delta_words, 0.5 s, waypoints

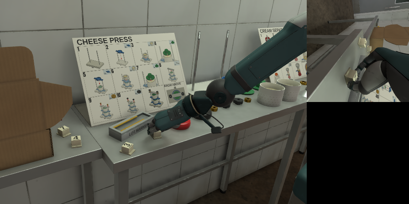R 29 407 704, -32 73 61, -89 0 -46, 13, tips 15 26 124, 15 65 125, 6 44 67. Base. Camera 430, 2 40 92, 100 -5 0

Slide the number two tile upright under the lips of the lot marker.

R right 0 tipaway 0 open 12t500492500i500509500m500500505
